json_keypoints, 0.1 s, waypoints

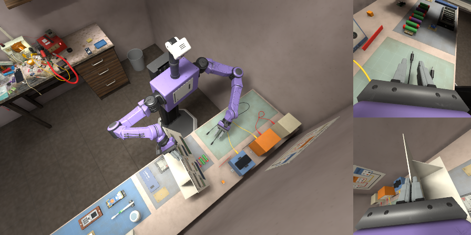R 485 -369 390, 81 9 -58, -27 -82 -50, 7. L 508 2 62, 11 -76 -64, -99 -14 0, 30. Base. Camera 663 -489 1363, -35 26 -90, 68 73 -5
{"right": {"points": [387.6, -379.6, 459.2, 488.6, -358.4, 396.5, 481.3, -380.4, 383.0]}, "left": {"points": [494.1, 93.3, 138.8, 483.0, -1.8, 62.4, 532.2, 5.3, 62.6]}, "base": [0.0, 0.0, 0.000]}

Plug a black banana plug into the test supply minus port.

{"right": {"points": [386.7, -379.8, 459.6, 487.0, -360.7, 395.8, 481.7, -377.4, 385.7]}, "left": {"points": [494.3, 90.4, 136.9, 483.5, -4.7, 60.3, 532.6, 2.4, 60.6]}}
